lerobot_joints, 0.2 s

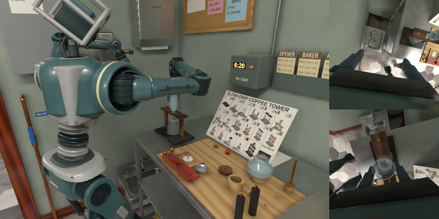R joints 85 30 -76 85 -94 89 -11, 537 -104 244, 9 18 -98, 91 -42 1, 55. L joints 136 45 -130 97 -60 66 -164, 511 226 349, 24 -19 -95, -40 -91 8, 110. Torso joints 440. Base. Camera -385 -722 566, 76 56 -33, 59 -81 -2
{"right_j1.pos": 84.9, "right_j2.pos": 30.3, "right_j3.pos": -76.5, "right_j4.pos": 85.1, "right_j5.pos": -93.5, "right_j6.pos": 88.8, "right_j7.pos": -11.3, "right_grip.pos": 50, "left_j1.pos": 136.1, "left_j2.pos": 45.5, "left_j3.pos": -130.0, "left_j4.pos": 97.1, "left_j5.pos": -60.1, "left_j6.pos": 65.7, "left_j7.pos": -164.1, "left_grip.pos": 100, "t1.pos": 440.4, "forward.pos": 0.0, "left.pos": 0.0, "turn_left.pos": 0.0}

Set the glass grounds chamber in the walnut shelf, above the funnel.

{"right_j1.pos": 84.3, "right_j2.pos": 30.4, "right_j3.pos": -76.7, "right_j4.pos": 85.3, "right_j5.pos": -93.9, "right_j6.pos": 88.2, "right_j7.pos": -11.3, "right_grip.pos": 40, "left_j1.pos": 136.1, "left_j2.pos": 45.5, "left_j3.pos": -130.0, "left_j4.pos": 97.1, "left_j5.pos": -60.1, "left_j6.pos": 65.7, "left_j7.pos": -164.1, "left_grip.pos": 100, "t1.pos": 440.5, "forward.pos": 0.1, "left.pos": 0.1, "turn_left.pos": 0.0}
